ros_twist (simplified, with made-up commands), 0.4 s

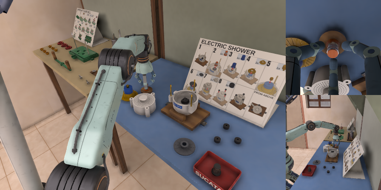R 580 293 50, 0 0 -100, 12 -99 0, 38, tips 0 -27 147, 24 14 147, -23 14 147. Camera -94 -310 658, 58 55 -60, 62 -77 -11

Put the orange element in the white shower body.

twist: {linear: {x: 0.000, y: 0.001, z: -0.014}, angular: {x: 0.00, y: 0.00, z: 0.00}}
gripper: {position: 0.032}
thumb: {thumb_x: 0.000, thumb_y: 0.015, thumb_z: 0.000}
index: {index_x: -0.012, index_y: -0.008, index_z: 0.000}
middle: {middle_x: 0.012, middle_y: -0.008, middle_z: 0.000}
